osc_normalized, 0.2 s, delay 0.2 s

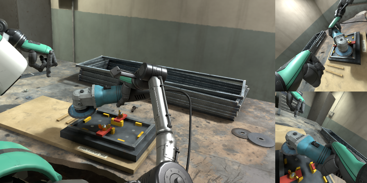R 657 18 147, 2 35 -93, 56 77 31, 22, tips 22 28 122, 19 71 124, 4 59 122, -12 64 120, -27 69 109. L 560 278 204, 19 -14 -97, -79 56 -24, 0, tips 21 -44 80, 18 -45 124, 6 -44 74, -10 -40 66, -23 -38 60. Base. Camera 6 -509 500, 77 53 -35, 59 -80 7

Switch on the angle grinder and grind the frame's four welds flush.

[-0.020, 0.061, -0.046, 0.005, -0.007, -0.010, 0.86, 0.000, 0.000, 0.000, 0.000, 0.000, 0.000, 0.000, 0.000, 0.000, 0.000, 0.000, 0.000, 0.000, 0.000, 0.000, 0.000, 0.000, 0.000, 0.000, 0.000, 0.000, 1.00, 0.000, 0.000, 0.000, 0.000, 0.000, 0.000, 0.000, 0.000, 0.000, 0.000, 0.000, 0.000, 0.000, 0.000, 0.000, 0.000, 0.000, 0.000]
